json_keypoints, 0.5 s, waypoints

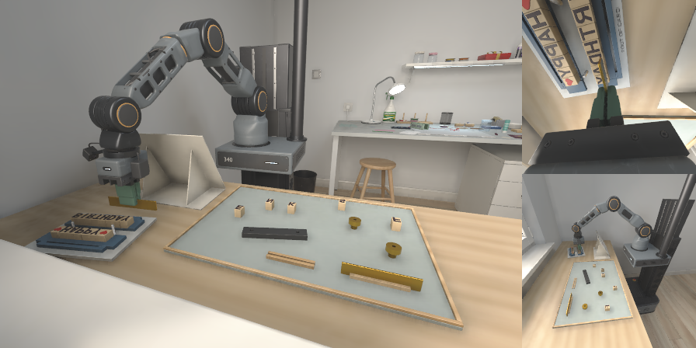R 607 -88 78, 1 -4 -100, -99 -15 0, 2. Base. Camera 996 362 312, -89 -31 -33, -32 95 -1
{"arm": {"points": [605.8, -83.4, 198.2, 617.9, -86.6, 78.4, 596.1, -89.9, 78.3]}, "base": [0.0, 0.0, 0.000]}

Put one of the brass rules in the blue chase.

{"arm": {"points": [602.7, -156.6, 179.6, 614.1, -161.3, 59.8, 594.5, -164.8, 59.7]}}
